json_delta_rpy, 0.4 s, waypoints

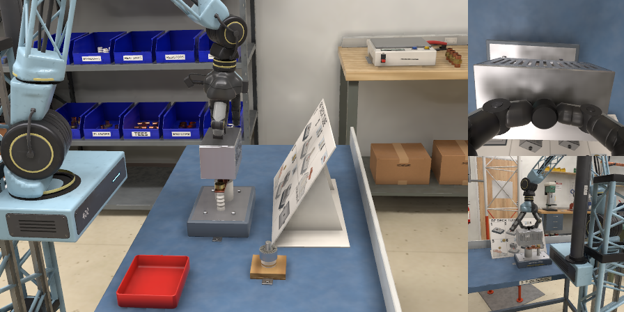R 426 288 1036, -11 2 -99, -3 100 2, 21, tips 0 -25 157, 30 109 170, 0 19 160, -30 109 170. Camera 684 -1120 1520, -15 92 -36, 99 14 -4

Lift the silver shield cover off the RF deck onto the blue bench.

{"arm": {"position": {"x": -4.3, "y": 141.5, "z": -35.9}, "rotation": {"roll": -0.1, "pitch": 0.1, "yaw": 0.1}, "grip": 0.04, "thumb": {"thumb_x": 0.0, "thumb_y": 20.6, "thumb_z": -11.3}, "index": {"index_x": 0.0, "index_y": -0.2, "index_z": 0.3}, "middle": {"middle_x": 0.0, "middle_y": -34.0, "middle_z": -22.5}, "ring": {"ring_x": 0.0, "ring_y": -0.2, "ring_z": 0.3}}}
